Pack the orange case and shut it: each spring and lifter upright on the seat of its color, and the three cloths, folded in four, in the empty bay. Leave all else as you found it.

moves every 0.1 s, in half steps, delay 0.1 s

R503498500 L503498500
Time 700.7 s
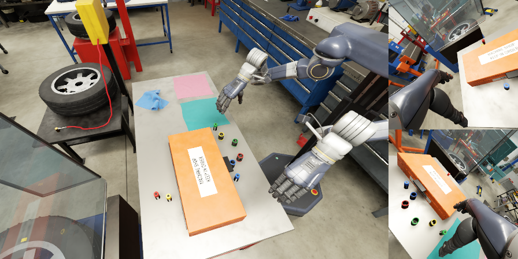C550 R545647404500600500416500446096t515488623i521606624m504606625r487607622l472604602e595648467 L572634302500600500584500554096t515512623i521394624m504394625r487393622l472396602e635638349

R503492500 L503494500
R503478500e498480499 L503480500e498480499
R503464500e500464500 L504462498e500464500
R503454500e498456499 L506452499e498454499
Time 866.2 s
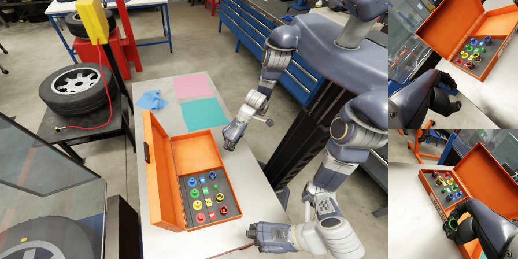C550 R542670360501600500425501434021t515526624i524562626m506564625r490543556l478542551e591671426 L554666270500600500598500482033t515477625i523429626m507429625r490460566l478461560e615667302

R460498421499506502500
R460502421498506503500e491484424
R462504422498506503500
R464504423498504503500
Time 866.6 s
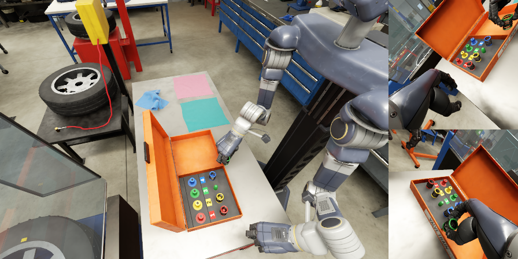C550 R533670342500600500422500437021t515526624i524562626m506564625r490543556l478542551e588668407 L554666270500600500598500482033t515477625i523429626m507429625r490460566l478461560e615667302

R461504424498506503500
R466514436
R476528453
R488534473497502500500
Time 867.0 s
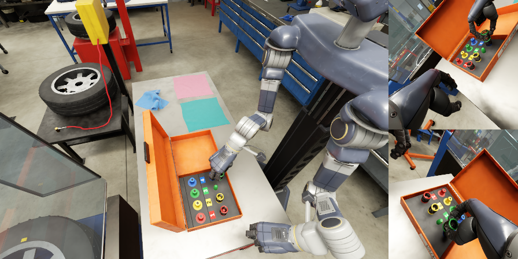C550 R525672325499600500420499440021t515527624i524562626m506564625r490543556l478542551e585663394 L554666270500600500598500482033t515477625i523429626m507429625r490460566l478461560e615667302

R494532488
R498522499t502517495m500493497
R500508503499500502500t502512497i499493497m500495498
hold
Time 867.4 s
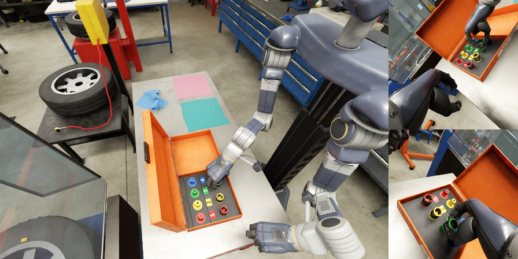C550 R523679321499600499420499440021t515527624i524562626m506564625r490543556l478542551e585663394 L554666270500600500598500482033t515477625i523429626m507429625r490460566l478461560e615667302

hold
hold
hold
hold
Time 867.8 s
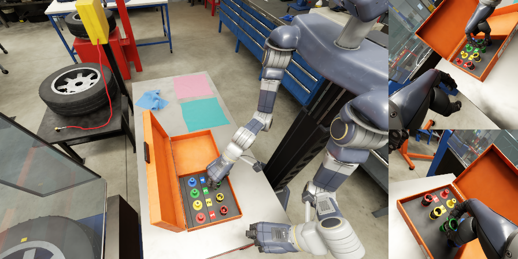C550 R523679321499600499420498440022t515526624i524562625m506564625r490543556l478542551e585664394 L554666270500600500598500482033t515477625i523429626m507429625r490460566l478461560e615667302

hold
R502498504
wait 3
R500500503
R499502502
R498506503
R498506503
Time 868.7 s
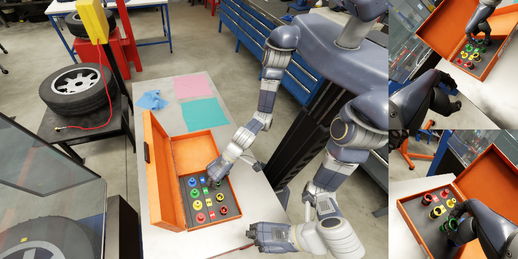C550 R523679321499600499420498440022t515526624i524562625m506564625r490543556l478542551e585664394 L554666270500600500598500482033t515477625i523429626m507429625r490460566l478461560e615667302

R500508503
R502508501
R502508501
R502506501
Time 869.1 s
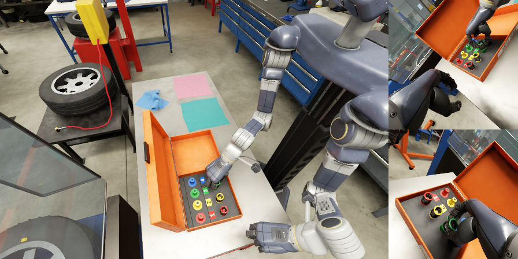C550 R522681321499600499420498440022t515526624i524562625m506564625r490543556l478542551e585664395 L554666270500600500598500482033t515477625i523429626m507429625r490460566l478461560e615667302

R500508503
R500508503
R500508503
R503508502
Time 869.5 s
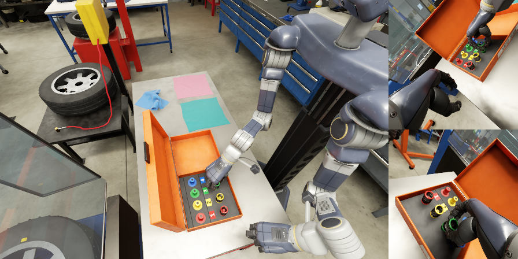C550 R522683321499600499420498440022t515526624i524562625m506564625r490543556l478542551e585664396 L554666270500600500598500482033t515477625i523429626m507429625r490460566l478461560e615667302

R503508502
R502508501
R500508503
R500508503
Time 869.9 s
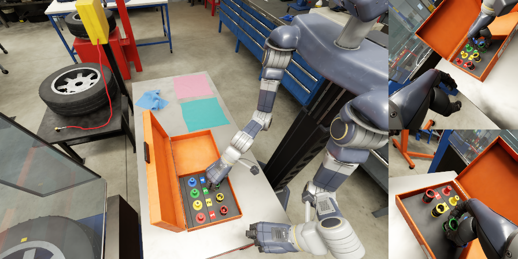C550 R522685321499600499420498440022t515526624i524562625m506564625r490543556l478542551e585665397 L554666270500600500598500482033t515477625i523429626m507429625r490460566l478461560e615667302

R500506503
R502504501
R503504502
R503504502
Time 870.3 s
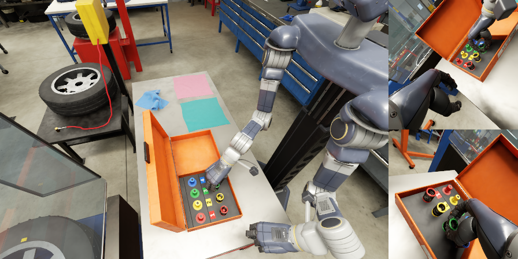C550 R522687321499600499420498440022t515526624i524562625m506564625r490543556l478542551e585665397 L554666270500600500598500482033t515477625i523429626m507429625r490460566l478461560e615667302

R503506502t501514497i498492498m500494498
R500508503t501516496i498491498m500493497
Rt501517495i498490497m500492497
R502498501500500500500
